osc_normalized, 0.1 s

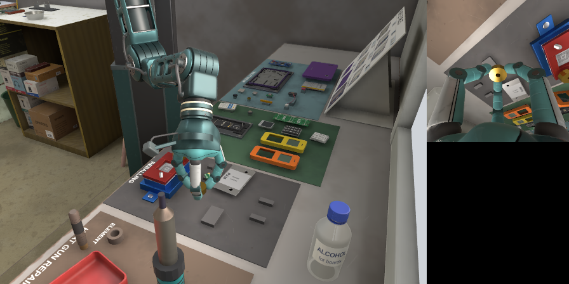R 462 210 84, 0 1 -100, -100 3 0, 28, tips 0 -22 152, 20 11 152, -19 11 152. Base. Camera 982 251 518, -85 -2 -53, -2 100 0

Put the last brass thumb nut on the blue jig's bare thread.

[-0.092, -0.105, 0.001, -0.005, -0.005, 0.036, 0.81, 0.000, 0.000, 0.000, 0.000, 0.000, 0.000, 0.000, 0.000, 0.000, 0.000, 0.000, 0.000]
